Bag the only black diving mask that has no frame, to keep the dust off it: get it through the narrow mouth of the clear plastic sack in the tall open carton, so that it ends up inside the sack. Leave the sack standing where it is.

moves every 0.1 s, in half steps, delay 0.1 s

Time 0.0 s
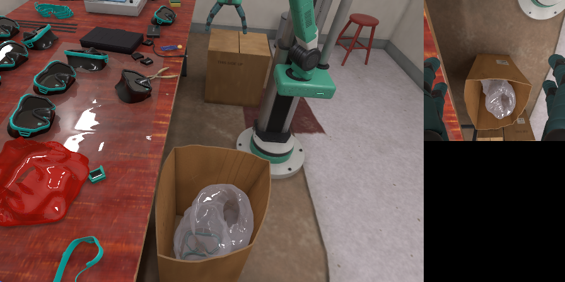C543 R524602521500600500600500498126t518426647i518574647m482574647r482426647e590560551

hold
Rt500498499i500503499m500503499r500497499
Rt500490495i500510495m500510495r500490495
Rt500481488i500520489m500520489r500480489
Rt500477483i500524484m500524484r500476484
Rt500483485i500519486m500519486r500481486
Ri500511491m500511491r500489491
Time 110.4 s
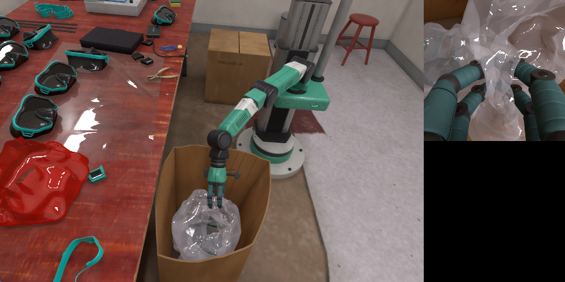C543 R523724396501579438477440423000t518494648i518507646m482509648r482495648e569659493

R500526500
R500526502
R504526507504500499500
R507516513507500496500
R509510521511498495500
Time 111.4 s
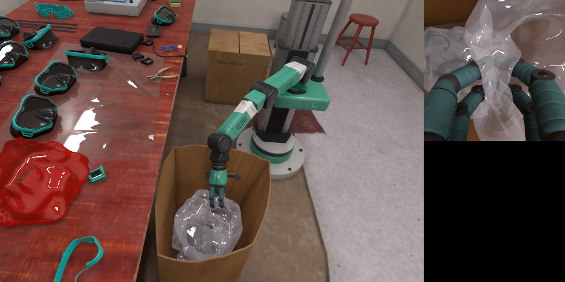C543 R527730403505585448476450417000t518494648i518507646m482509648r482495648e569657493

R515486521513498495500
R513486520511498495500
R509492512
R506496507503500497500
hold
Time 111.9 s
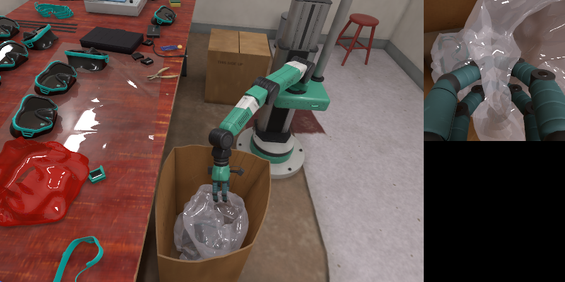C543 R530728408509589455475458413000t518494648i518507646m482509648r482495648e570653493

hold
hold
hold
hold
hold
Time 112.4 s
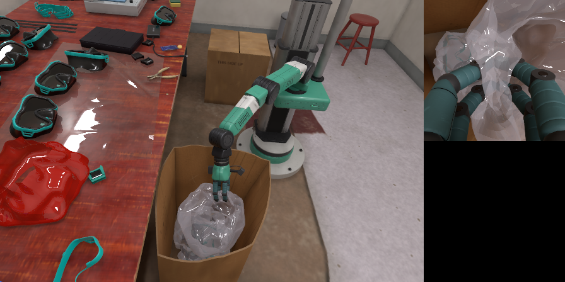C543 R530728408509589455475459412000t518494648i518507646m482509648r482495648e570653493

hold
hold
hold
hold
hold
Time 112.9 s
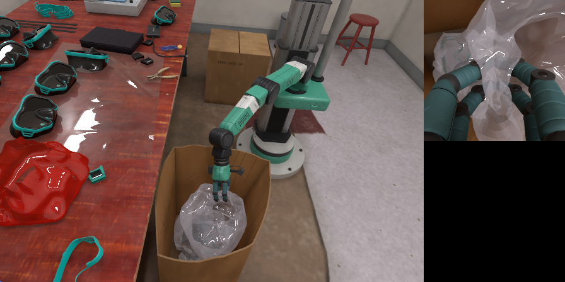C543 R530728408509589455475459412000t518494648i518507646m482509648r482495648e570653493

hold
hold
hold
hold
hold
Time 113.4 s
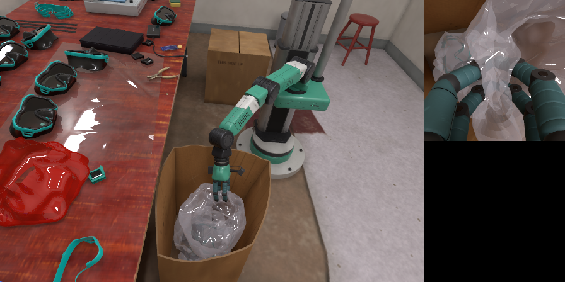C543 R530728408509589455475459412000t518494648i518507646m482509648r482495648e570653493

hold
hold
hold
hold
hold
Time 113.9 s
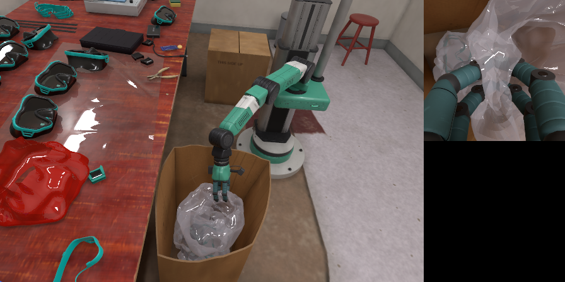C543 R530728408509589455475459412000t518494648i518507646m482509648r482495648e570653493

hold
hold
hold
hold
hold
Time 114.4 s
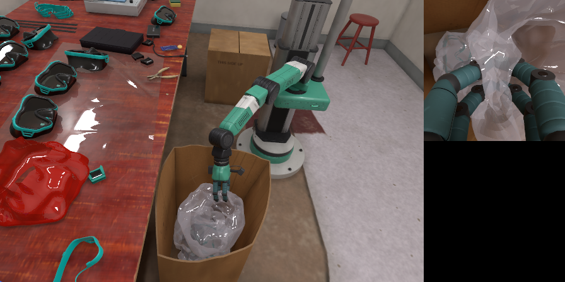C543 R530728408509589455475459412000t518494648i518507646m482509648r482495648e570653493

hold
hold
hold
hold
hold
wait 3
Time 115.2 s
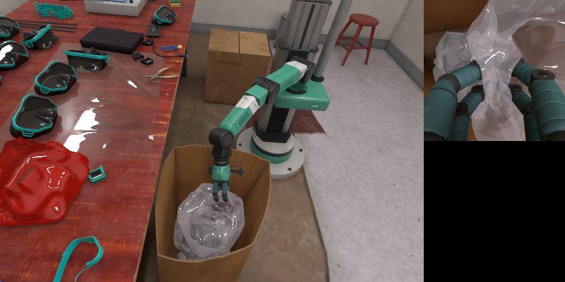C543 R530728408509589455475459412000t518494648i518507646m482509648r482495648e570653493

hold
hold
hold
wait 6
R497500495496500501500
R493498487493498504500
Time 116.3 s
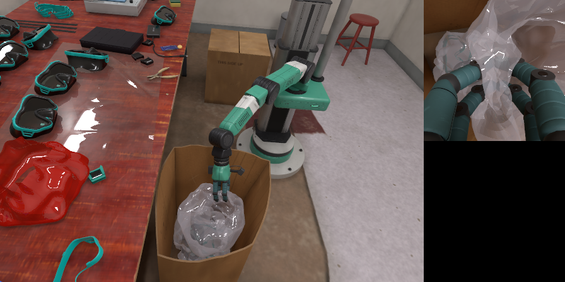C543 R530728408509589455475459413000t518494648i518507646m482509648r482495648e570653493

R488500482489498507500
R485498479487498507500
R484500477485498507500
R484498477485498507500
R486498476485498507500
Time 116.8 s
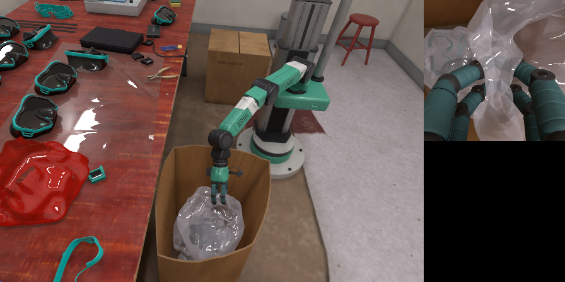C543 R527727403505585447479449417000t518494648i518507646m482509648r482495648e569656493

R484496477485498507500
R487498478488498509500
R487496480488496509500
R493492485492494508500
R494488491495494505500
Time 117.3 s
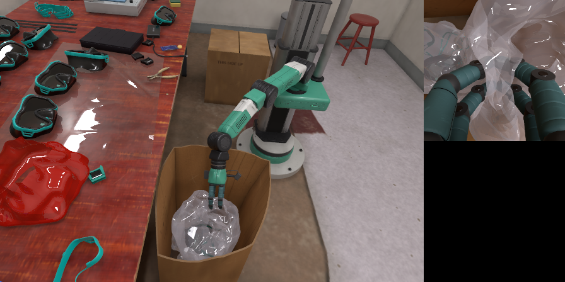C543 R524726397501579438485439422000t518494648i518507646m482509648r482495648e569658493

R497484495497494507500
R497482497497492507500
R497482497497492507500
R495482497497492507500
R495482497497492507500
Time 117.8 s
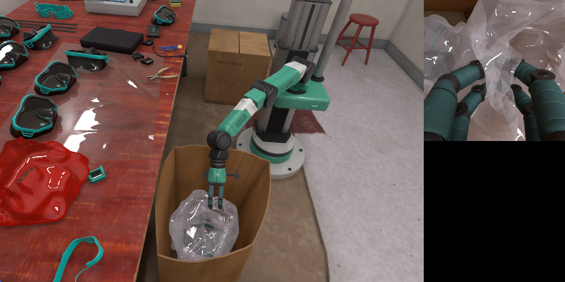C543 R523723396501578437492437423000t518494648i518507646m482509648r482495648e569658493

R497482497497492507500
R497486497497492507500
R499488496499492506500
R498492498499492506500
R500496498498490509500
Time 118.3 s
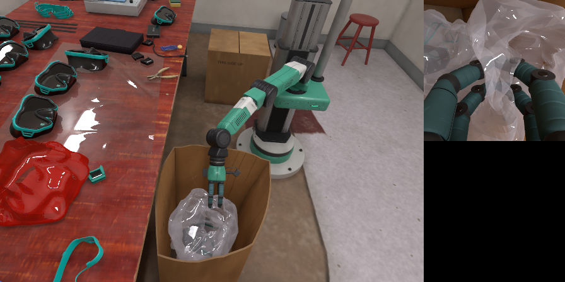C543 R522720395501577436500436423000t518494648i518507646m482509648r482495648e569658493

R498498500498488511500
R498498498499488513500
R498498500498490511500
R500500498498492509500
R500498500499494504500
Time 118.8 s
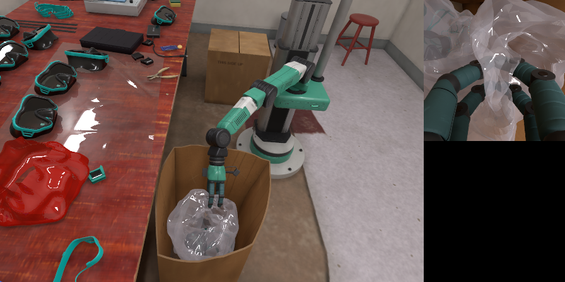C543 R522719395500576435511436424000t518494648i518507646m482509648r482495648e569657494

hold
hold
hold
hold
hold
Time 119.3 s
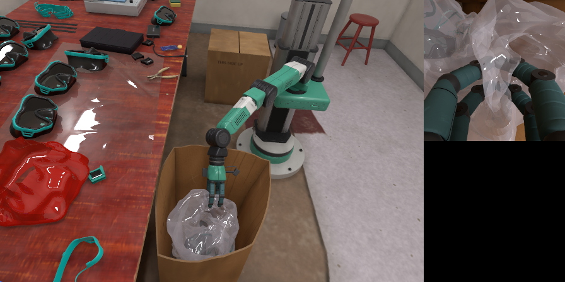C543 R522719395501576435513436425000t518494648i518507646m482509648r482495648e568658494

hold
hold
hold
hold
hold
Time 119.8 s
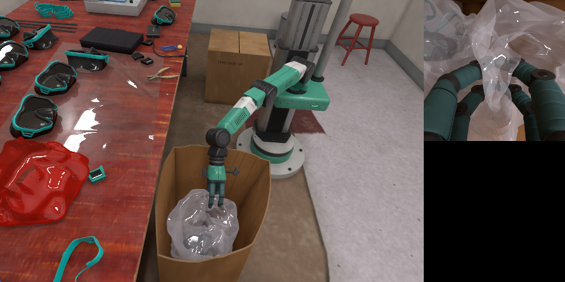C543 R522719395501576435513436425000t518494648i518507646m482509648r482495648e568658494

hold
hold
hold
hold
hold
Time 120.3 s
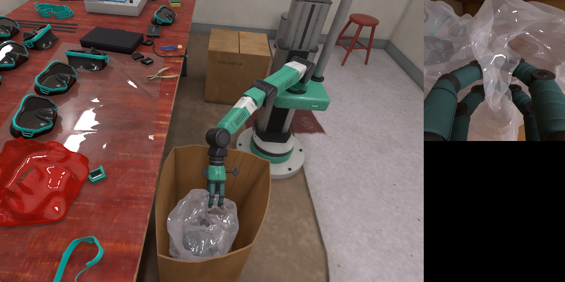C543 R522719395501576435513436425000t518494648i518507646m482509648r482495648e568657494

hold
hold
hold
hold
hold
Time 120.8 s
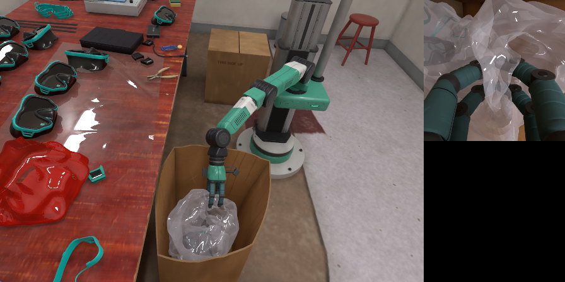C543 R522719395501576435513436425000t518494648i518507646m482509648r482495648e568657494

hold
hold
hold
hold
hold
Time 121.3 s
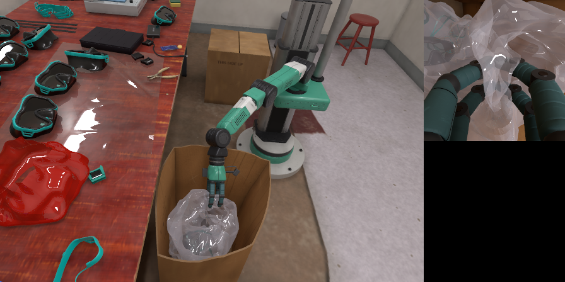C543 R522719395501576435513436425000t518494648i518507646m482509648r482495648e568658494

hold
hold
hold
hold
hold
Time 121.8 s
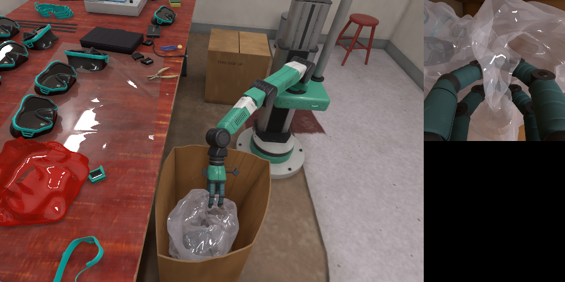C543 R522719395501576435513436425000t518494648i518507646m482509648r482495648e568658494

hold
hold
hold
hold
hold
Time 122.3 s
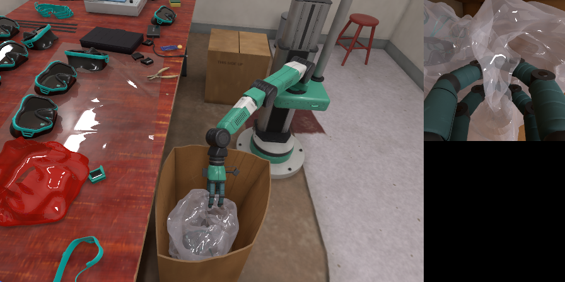C543 R522719395501576435513436425000t518494648i518507646m482509648r482495648e568658494

hold
hold
hold
hold
hold
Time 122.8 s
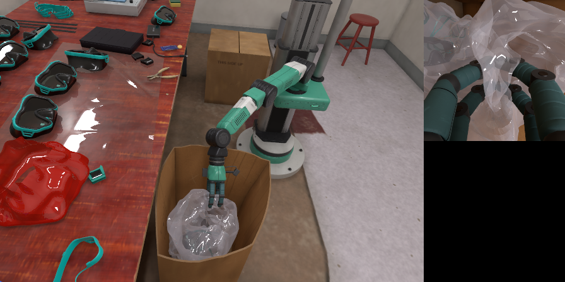C543 R522719395501576435513436425000t518494648i518507646m482509648r482495648e568658494

hold
hold
hold
hold
hold
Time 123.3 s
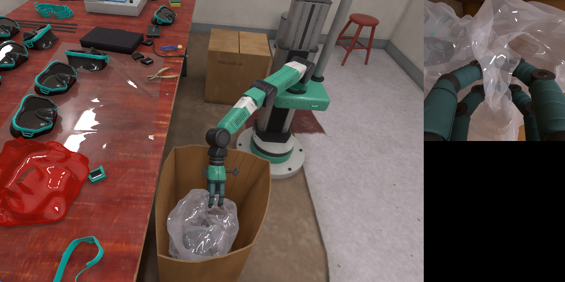C543 R522719395501576435513436425000t518494648i518507646m482509648r482495648e568658494

hold
hold
hold
hold
hold
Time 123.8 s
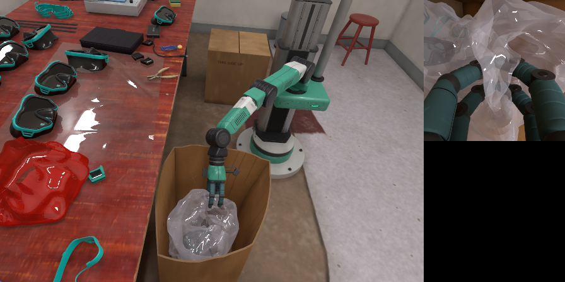C543 R522719395501576435513436425000t518494648i518507646m482509648r482495648e568658494

hold
hold
hold
hold
hold
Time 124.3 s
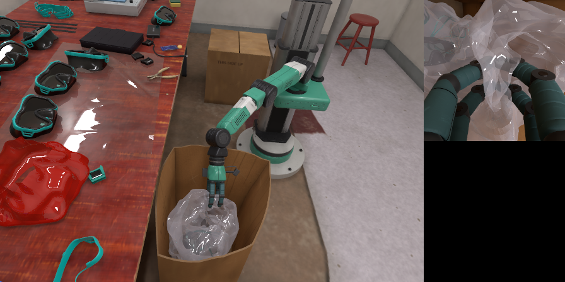C543 R522719395501576435513436425000t518494648i518507646m482509648r482495648e568658494

hold
hold
hold
hold
hold
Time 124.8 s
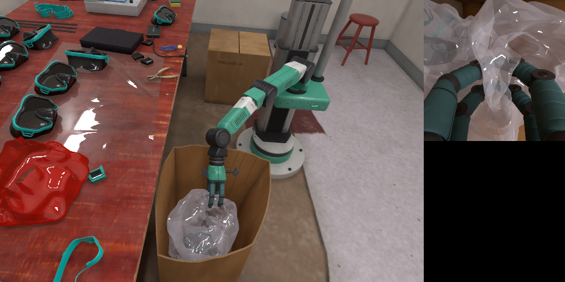C543 R522719395501576435513436425000t518494648i518507646m482509648r482495648e568658494

hold
hold
hold
R500498502501498504500
R501498504503494505500
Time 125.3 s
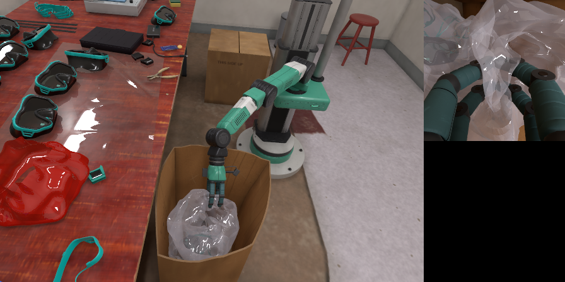C543 R522720395501576435514436425000t518494648i518507646m482509648r482495648e569657494

R499496506503492505500
R500498508504490507500
R498496511504490509500
R500496510506488509500
R500496510506490509500
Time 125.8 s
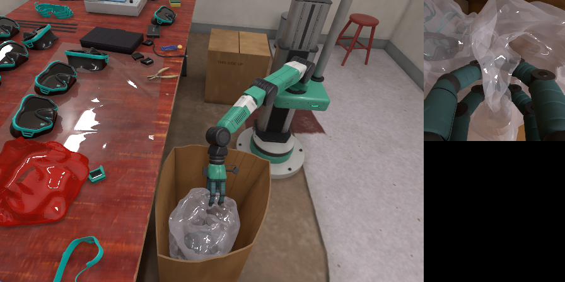C543 R522719398501579438523440424000t518494648i518507646m482509648r482495648e568656494

R500498510506490509500
R500496510504490509500
R500496510506488507500
R501496512506488507500
R500498510506490509500
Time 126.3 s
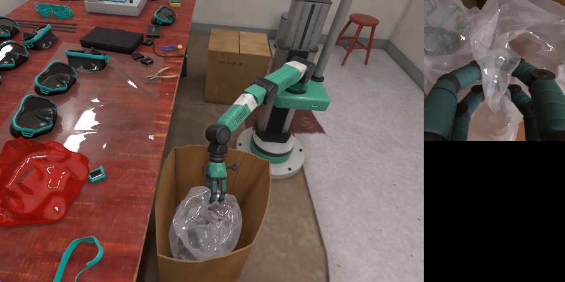C543 R522719400502582442533445423000t518494648i518507646m482509648r482495648e568655494

R500496510504490509500
R500496508504490509500
R500496508504492507500
R499498506503494505500
hold
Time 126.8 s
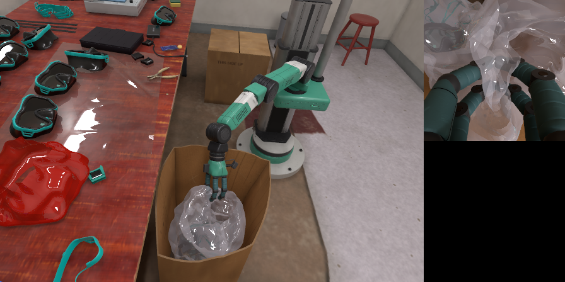C543 R522718403501584445541450424000t518494648i518507646m482509648r482495648e569652494

hold
hold
hold
hold
hold
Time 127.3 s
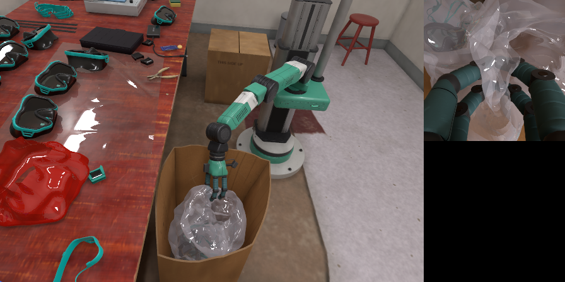C543 R522719403501584446541450424000t518494648i518507646m482509648r482495648e569652494

hold
hold
hold
hold
hold
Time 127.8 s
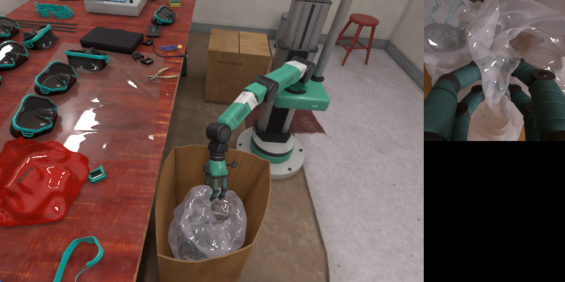C543 R522719403501584446541450424000t518494648i518507646m482509648r482495648e569652494

hold
hold
hold
hold
hold
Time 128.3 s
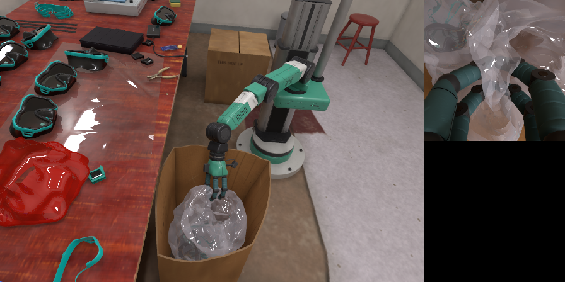C543 R522719403501584446541450424000t518494648i518507646m482509648r482495648e569652494

hold
hold
hold
hold
hold
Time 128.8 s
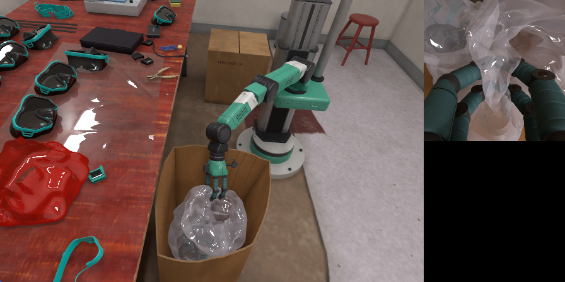C543 R522719403501584446541450424000t518494648i518507646m482509648r482495648e569652494

hold
hold
hold
hold
hold
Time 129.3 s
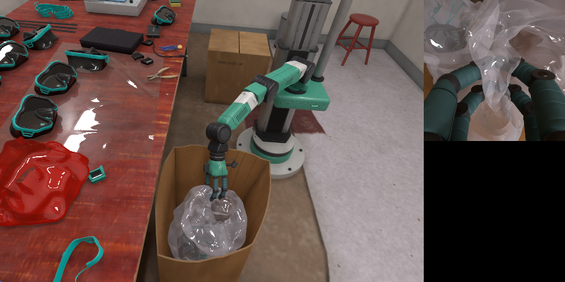C543 R522719403501584446541450424000t518494648i518507646m482509648r482495648e569652494

R500506500
R498514500498498502500
R498520500
R498522500500498502500
R498522500
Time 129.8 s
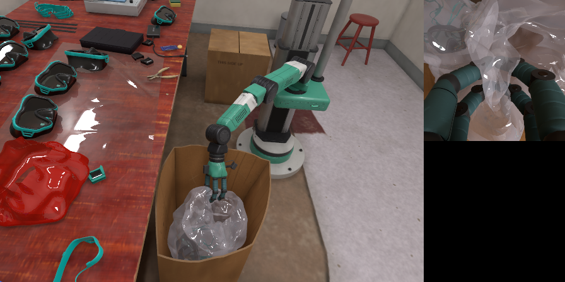C543 R522722403502584445542450424000t518494648i518507646m482509648r482495648e568654494

R498522502500498502500
R498520500
R498520500501498504500
R498524500
R500522502
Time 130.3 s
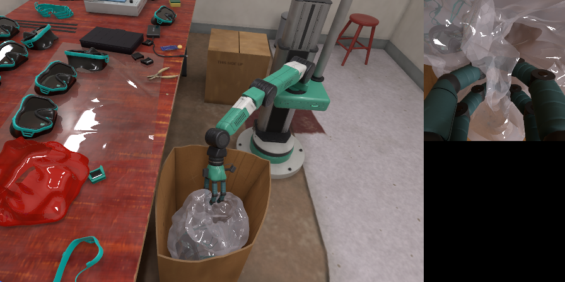C543 R522727403501584446544451425000t517494648i518507646m482509648r482495648e568658494

R500524502
R498520500500498500500
R498516500
hold
hold
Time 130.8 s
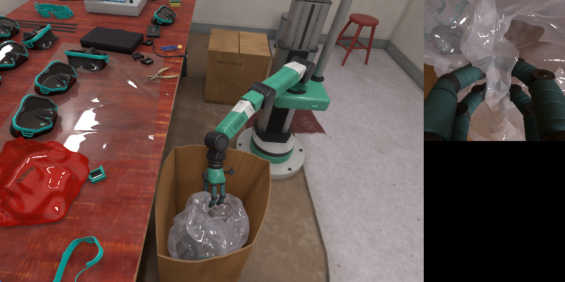C543 R522731404502584446545451425000t517494648i518507646m482509648r482495648e568661494

hold
hold
hold
hold
hold
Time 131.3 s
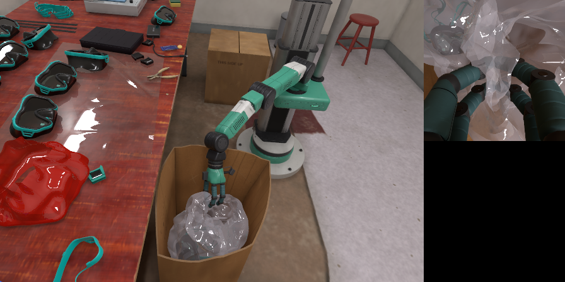C543 R522731404502584446545451425000t517494648i518507646m482509648r482495648e568661494

hold
hold
hold
hold
hold
hold
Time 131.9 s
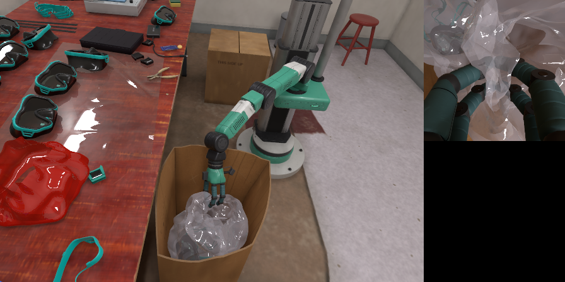C543 R522731404502584446545451425000t517494648i518507646m482509648r482495648e568661494

Rt501517490i500479488m500475485r500525484
Rt501490498i500506499m500503497r500494497
Rt501468499i500531501m500529499r500467499
Rt501463499i500538502m500536499r500461499
Rt500469499i500534501r500466500
Rt500488499i500515500m500515499r500484499
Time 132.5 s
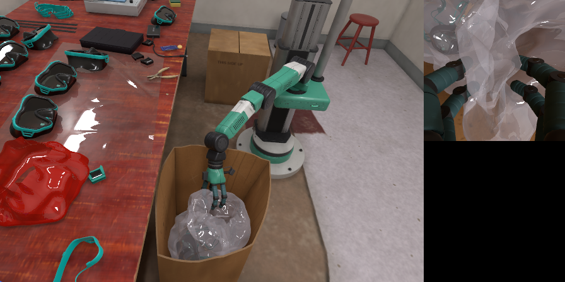C543 R522731404502584446545451425066t518458647i518539647m482539647r482461647e568661494

Rt500498500m500504500r500495500
Rt500502500
Ri500499500
Rr500501500
hold
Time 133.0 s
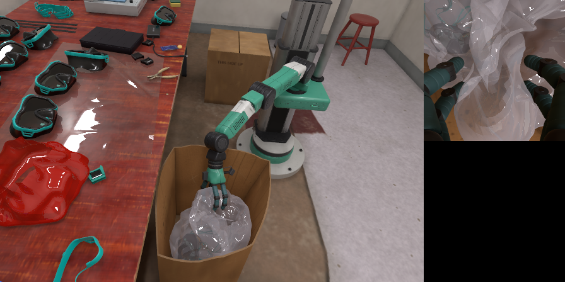C543 R522731404502584446545451425071t518456646i518544647m482544647r482456647e568661494

hold
hold
hold
hold
hold
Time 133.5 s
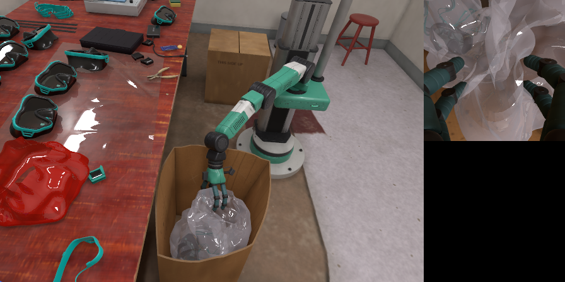C543 R522731404502584446545451425071t518456646i518544647m482544647r482456647e568661494

hold
hold
hold
hold
hold
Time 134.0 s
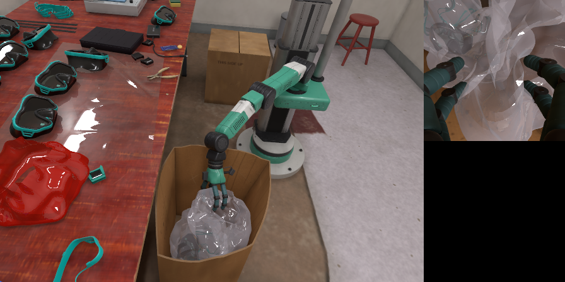C543 R522731404502584446545451425071t518456646i518544647m482544647r482456647e568661494

hold
hold
hold
hold
hold
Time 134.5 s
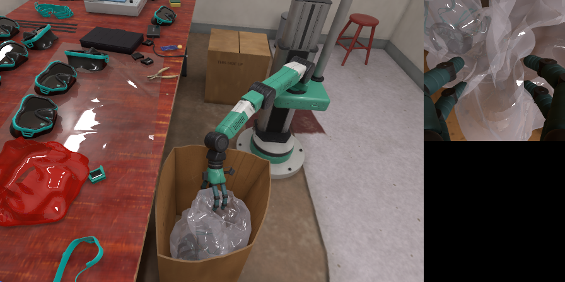C543 R522731404502584446545451425071t518456646i518544647m482544647r482456647e568661494

hold
hold
hold
hold
hold
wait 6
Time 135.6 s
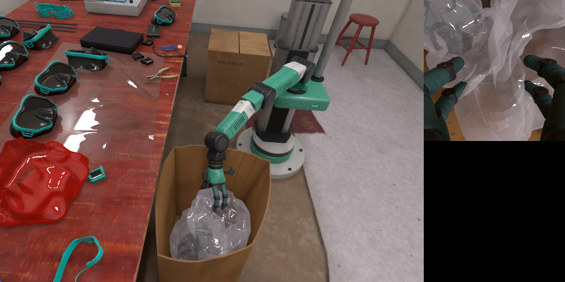C543 R522731404502584446545451425071t518456646i518544647m482544647r482456647e568661494

hold
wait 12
Rt500504501i500497500m500497500r500503500
Rt500505501i500495500m500495500r500504500
Rt500505500r500505500
Rt500505500i500495500m500495500r500505500
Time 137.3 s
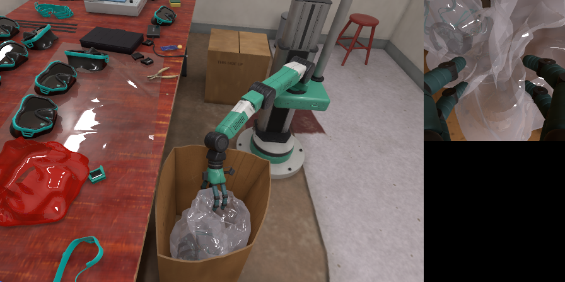C543 R522731404502584446545451425064t518460647i518540647m482541647r482459647e568661494

Rt500505500i500495500m500495500r500505500
Rt500505500i500495500m500495500r500505500
Rt500506500i500495500m500495500r500505500
Rt500506500i500495500m500495500r500505500
Rt500506500i500495500m500495500r500506500
